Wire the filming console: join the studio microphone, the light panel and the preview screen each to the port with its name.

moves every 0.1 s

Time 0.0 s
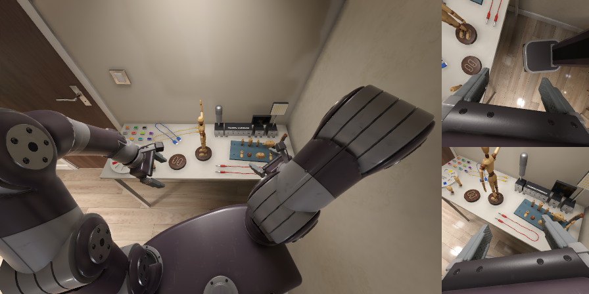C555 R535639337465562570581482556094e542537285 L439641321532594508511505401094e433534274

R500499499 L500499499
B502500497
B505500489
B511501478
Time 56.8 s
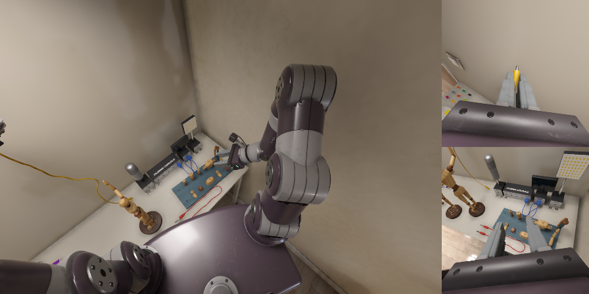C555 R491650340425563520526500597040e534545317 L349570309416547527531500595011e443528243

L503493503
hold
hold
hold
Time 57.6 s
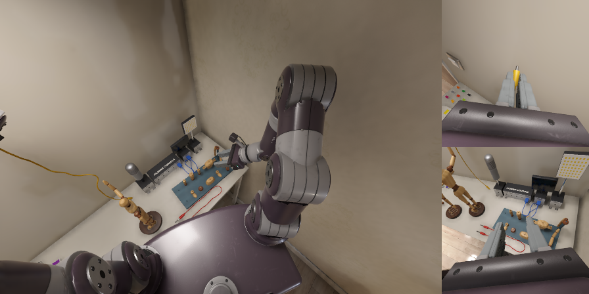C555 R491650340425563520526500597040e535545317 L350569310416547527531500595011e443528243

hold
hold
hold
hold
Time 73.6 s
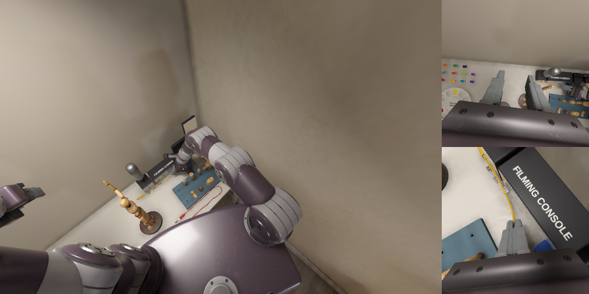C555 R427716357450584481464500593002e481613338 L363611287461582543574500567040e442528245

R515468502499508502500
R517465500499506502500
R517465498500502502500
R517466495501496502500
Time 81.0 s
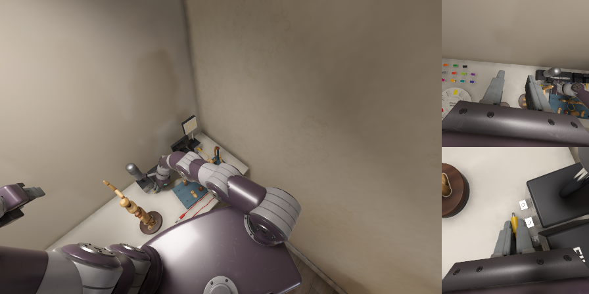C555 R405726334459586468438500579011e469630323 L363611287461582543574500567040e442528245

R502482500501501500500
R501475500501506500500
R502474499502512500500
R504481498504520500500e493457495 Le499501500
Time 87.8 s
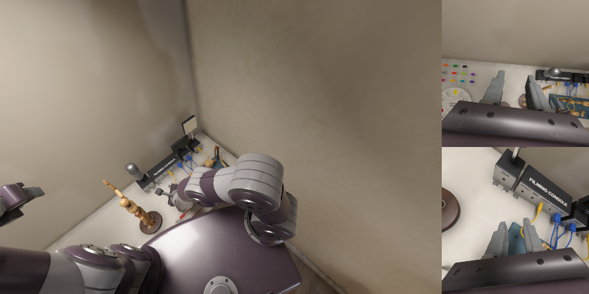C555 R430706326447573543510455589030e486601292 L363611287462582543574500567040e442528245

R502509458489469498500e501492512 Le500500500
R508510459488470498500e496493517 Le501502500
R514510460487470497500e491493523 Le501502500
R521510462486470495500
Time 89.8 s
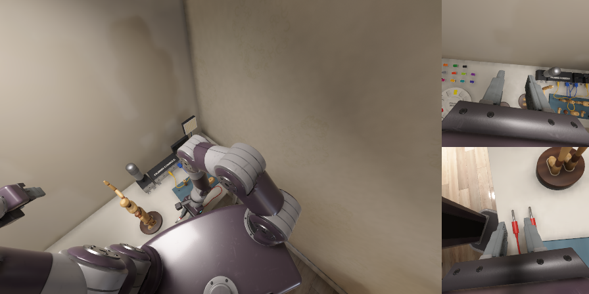C555 R453715294460582459429500570033e478599317 L363611287461582543574500567040e442528245

R502508499500500500495
R504517497500499500493e496518503
R503521497e494521504
R502519499
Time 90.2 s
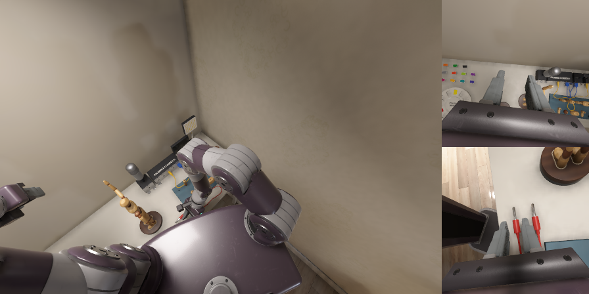C555 R454721293460582458428500570026e477604318 L363611287461582543574500567040e442528245

R501513500
R501507500
R501504500
R501504500
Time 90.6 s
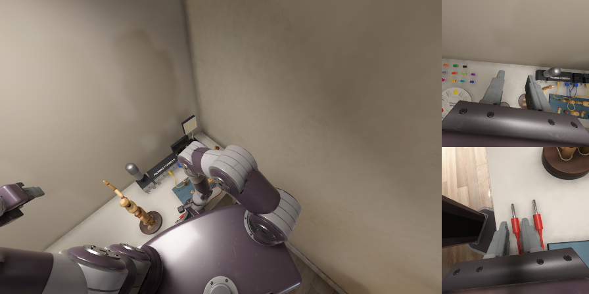C555 R454725293460582459428500570026e476609318 L363611287461582543574500567040e442528245

R501504500
R501504500
hold
hold
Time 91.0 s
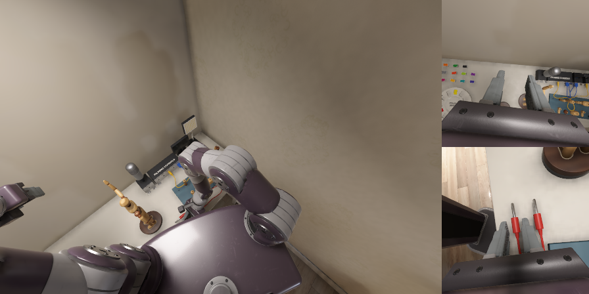C555 R454725293460582458428501570026e476609319 L363611287461582543574500567040e442528245

hold
R501503500501500500495
R501501500501500500474
hold
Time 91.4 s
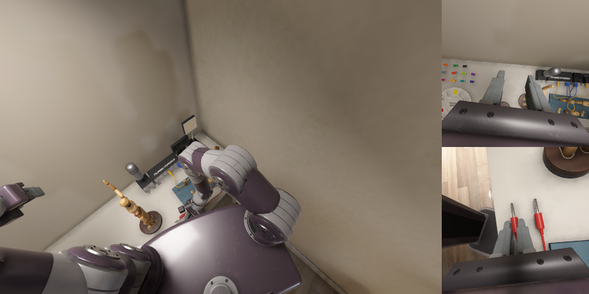C555 R454725293460582458428501570012e476609319 L363611287461582543574500567040e442528245

hold
hold
R499500501
R499492501
R498482501501501500500
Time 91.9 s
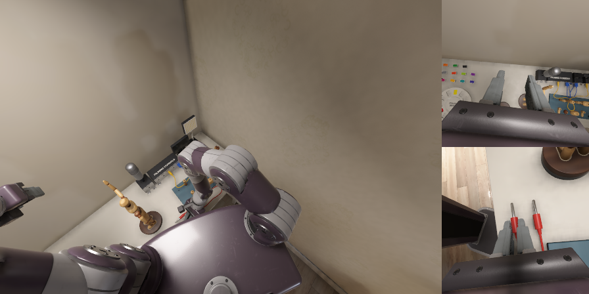C555 R454723293460582459428500570012e476608318 L363611287461582542574500567040e442528245

R493475503502506500500
R487474508504512499500
R478479514506519499500
R471486519508526499500
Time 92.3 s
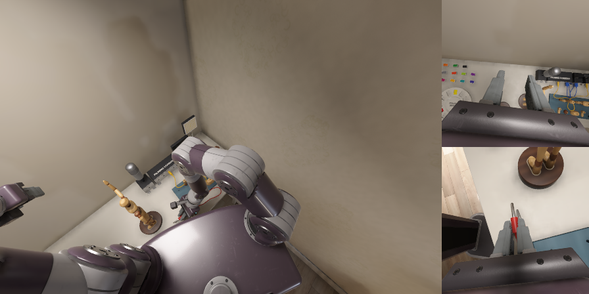C555 R446714298454585474445496583012e475597314 L363611287461582542574500567040e442528245

R467491522508529499500
R466492523508530500500
R465494524506531501500
R464496525504531502500
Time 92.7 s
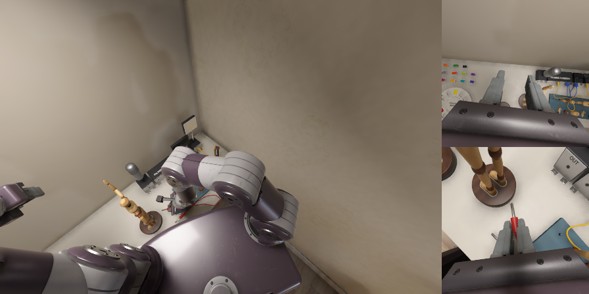C555 R431711308450586504486487598012e471593303 L363611287461582542574500567040e442528245

R464499526502531504500
R466500527501531505500
R474502533501531505500
R485502540502531504500
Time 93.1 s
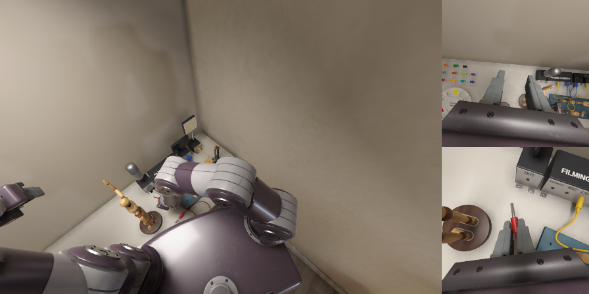C555 R419712321452583528531486594012e467597298 L363611287461582543574500567040e442528245

R500502548504530502500
R513502552505528500500
R517507547505522498500
R514511536504516498500
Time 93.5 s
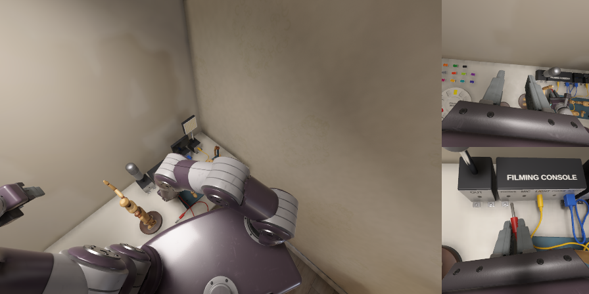C555 R422715340466581547561481577012e464602303 L363611287461582543574500567040e442528245

R508515523503510499500
R502516512
R499511506501501500500
R498503504
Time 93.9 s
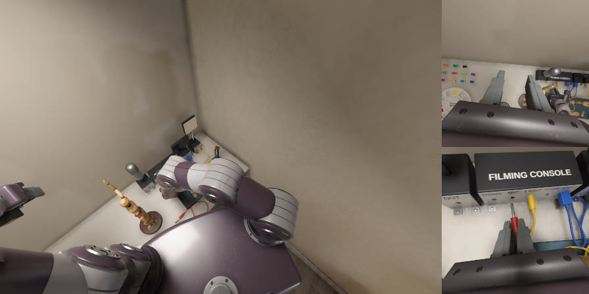C555 R422720345469580551566479572012e464609306 L363611287461582543574500567040e442528245

hold
R500499501
hold
hold
R500498501
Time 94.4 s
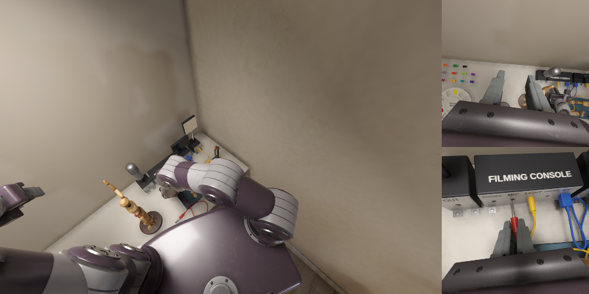C555 R422720346469580551566479572012e463609306 L363611287461582543574500567040e442528245

R500497502
R500498503
R499499502
R498499503
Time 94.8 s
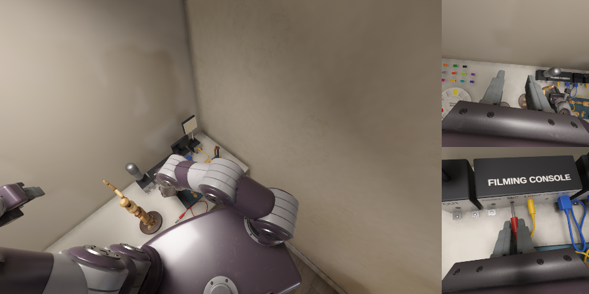C555 R421719347469580551566479572012e463609307 L363611287461582543574500567040e442528245

R496499504
R495499505
R494499505
hold
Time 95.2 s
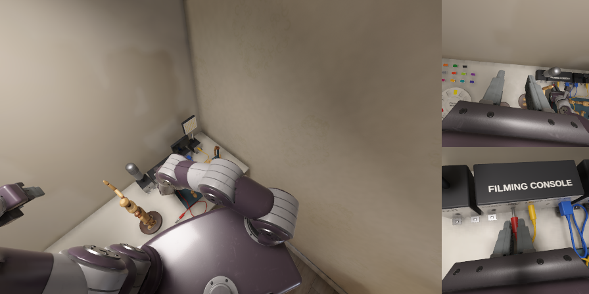C555 R419720349470581551566479572012e463610308 L363611287461582543574500567040e442528245

hold
R499499501
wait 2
R496498504
R492498507
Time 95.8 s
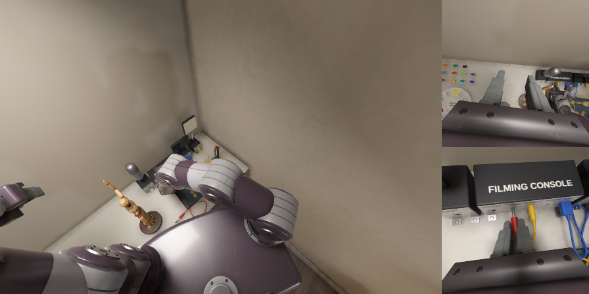C555 R419720349470581551566479572012e462610308 L363611287461582543574500567040e442528245

R489498510501500501500
R489498510
R487498511
R485497514
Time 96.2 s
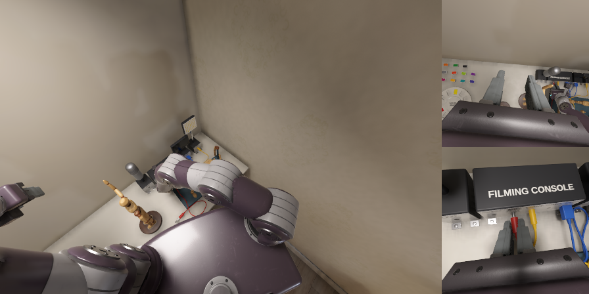C554 R416720351471582550566479572012e461611310 L362610288461582543574500567040e441528246

R485497514
R487498512
hold
hold
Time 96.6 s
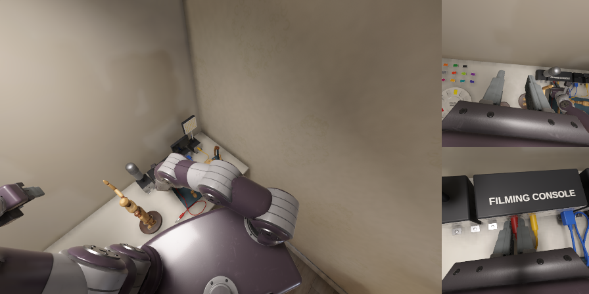C555 R415720353471581550566479572012e461612310 L363611287461582543574500567040e442528245

R497498502
R500498499
R501499498
hold
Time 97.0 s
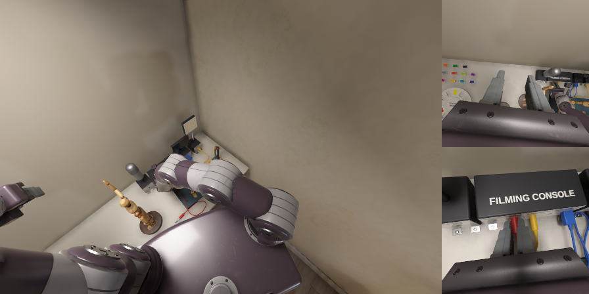C555 R416720352470580552567479572012e462612308 L363611287462582542574500567040e442528244

hold
hold
R501499499
R500499500500500500512
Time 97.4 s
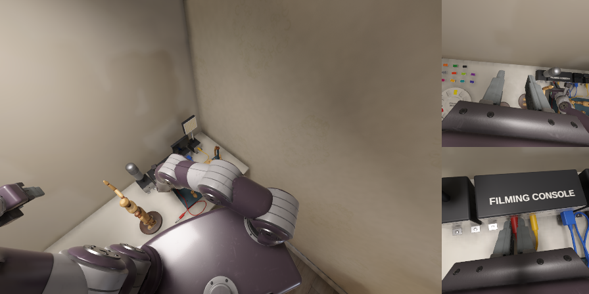C555 R415720352469580552567479572012e462612309 L363611287461582542574500567040e442528245

hold
R501497499
R502490496500499500500
R504482492501497500500
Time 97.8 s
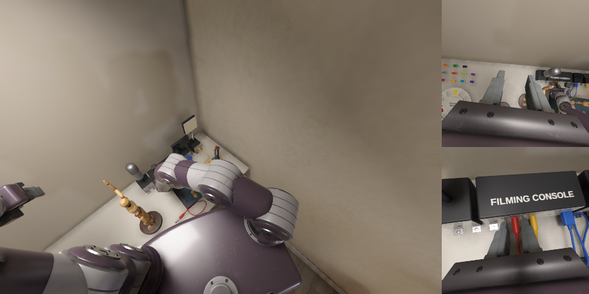C555 R415718352469580552566479572024e462610309 L363611287461582542574500567040e442528245

R510477484503491498500
R517476477506483497505
R521479471507476497500
R521484466505471497506
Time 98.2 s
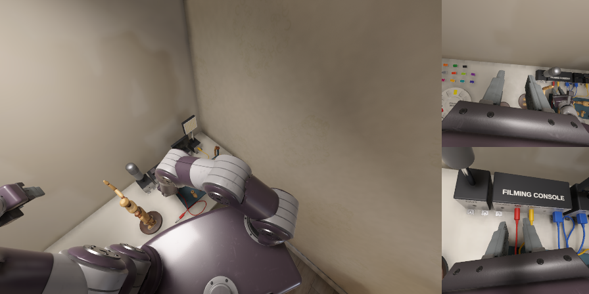C555 R421709343461578549548471583029e466599305 L363611287462582543574500567040e442528245

R516491462501469498500
R511496460496469499500
R509500459493469499500
R510501458492469499500
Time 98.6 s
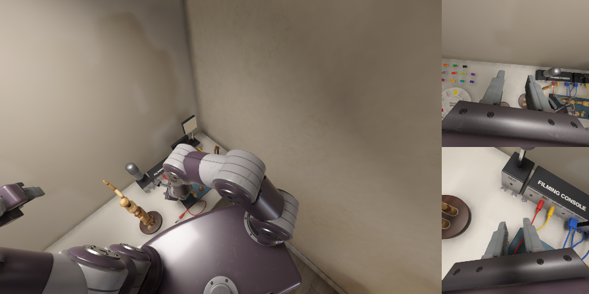C555 R426706327445579526506473596030e473593305 L363611287462582543574500567040e442528245

R512503460491469499500
R515505462490469498500
R520508465490469498500
R524510469491469498503
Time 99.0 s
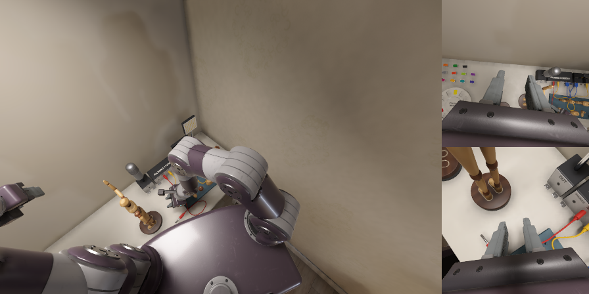C555 R432708311443582490464486592030e475593311 L363611287461582543574500567040e442528245

R528512472491470498500e497512527 Le500501500
R529513476491472497500e494514528
R525512483492477498500e493514525 Le499500500
R519509489495484498500e495512517
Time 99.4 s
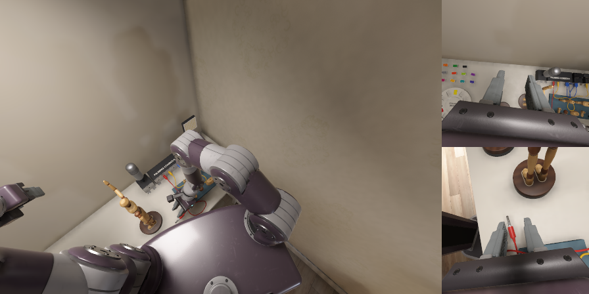C555 R443713301456581460431498572033e473598321 L363611287461582543574500567040e442528245

R512505494497492499500e497507509
R505501497499497500500e499503504
Re499501501
hold
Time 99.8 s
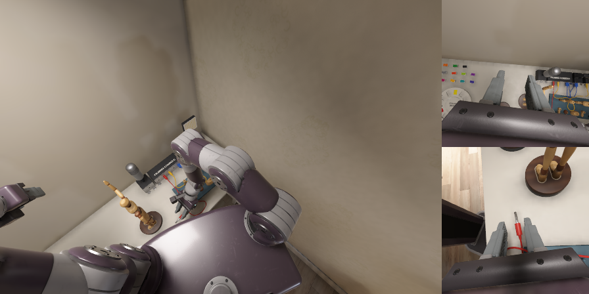C555 R445715299460580455425500567033e472600324 L363611287461582543574500567040e442528245

hold
R501509502500500500494
R501518503500499500493
R501522503
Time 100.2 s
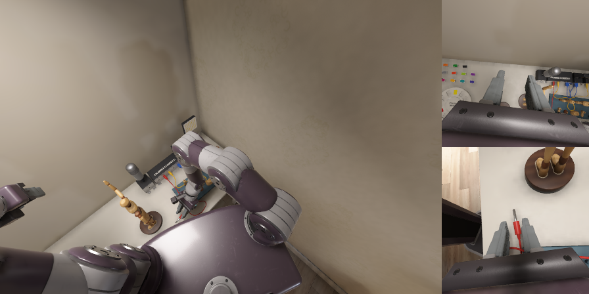C555 R445720300460580454425500566026e472604325 L363611287461582543574500567040e442528245

R501520502
R501514501
R501507500
R501504499
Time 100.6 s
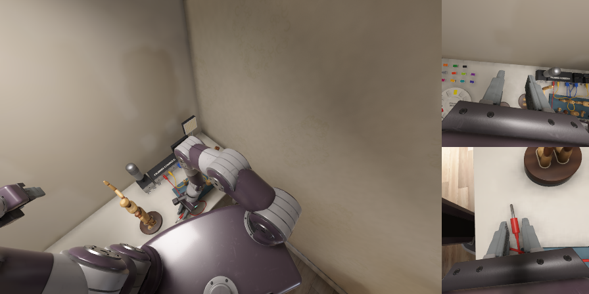C555 R445726300460580454425500566026e472610325 L363611287461582543574500567040e442528245

R501503499
R501502500
hold
hold
hold
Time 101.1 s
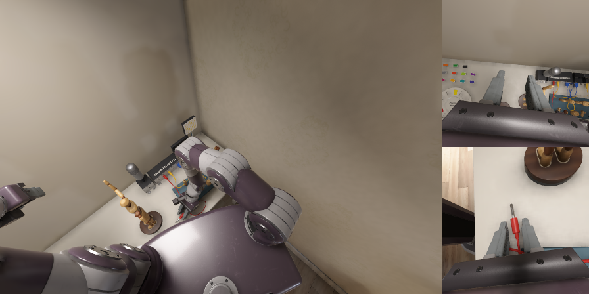C555 R445726301460580454425500566026e472611326 L363611287461582543574500567040e442528245

R501502500501500500494
hold
hold
R499501501
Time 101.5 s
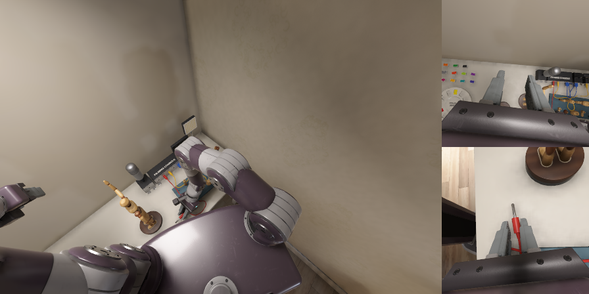C555 R445726301461580454425501566021e472611326 L363611287461582543574500567040e442528245

R499501501501500500479
hold
hold
hold
R500496500
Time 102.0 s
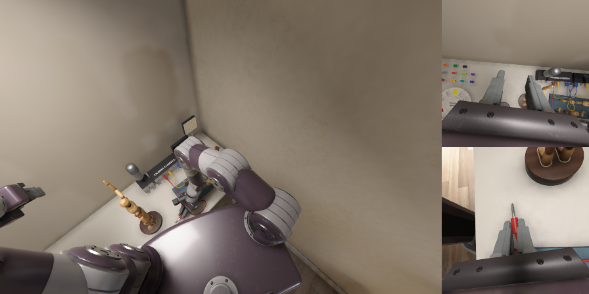C555 R445726300461580454425500566013e472611325 L363611287461582543574500567040e442528245

R500487500
R497478501501503501500
R491474502503509502500
R483477503505516502500
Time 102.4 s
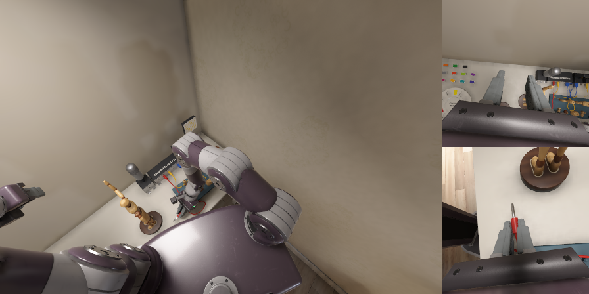C555 R444718301457581459429498570013e472603323 L363611287461582542574500567040e442528245

R475484506508522503500
R472489509510527504500
R472492511510529504500
R474493514509530504500
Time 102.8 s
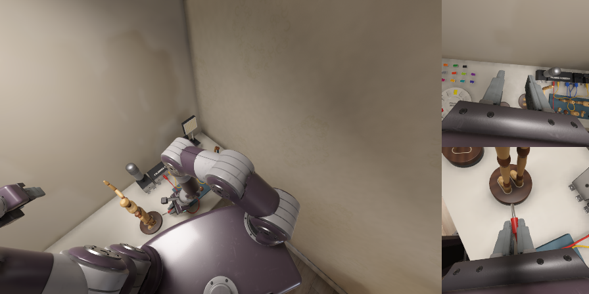C555 R432713305444582488459485590013e467597311 L363611287461582542574500567040e442528245

R475495516507530504500
R477497519504531504500
R479499522501531505500
R481501525500531506500
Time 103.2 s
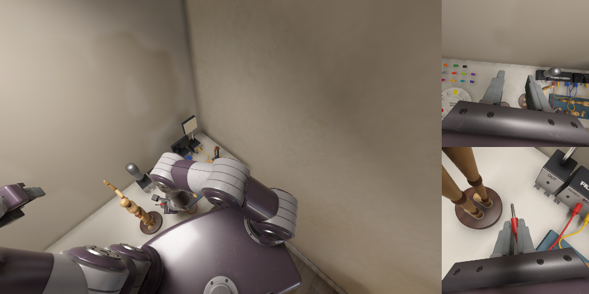C555 R422712313441579519502478598013e463598300 L363611287461582542574500567040e442528245

R483503527498531506500
R484504526496530506500
R484504524494530506500
R482506517492528505500
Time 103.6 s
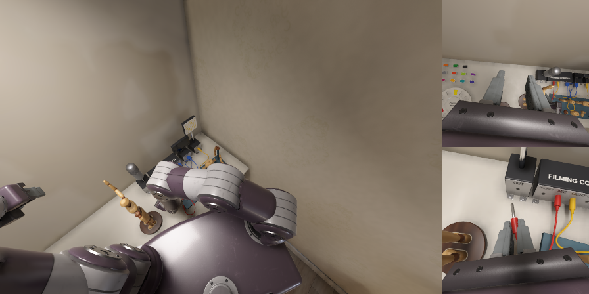C555 R415714324448576539546486588013e460603297 L363611287461582542574500567040e442528245

R480508508488524504500
R481510502488517503500
R486512501493509502500
R491510503497504501500
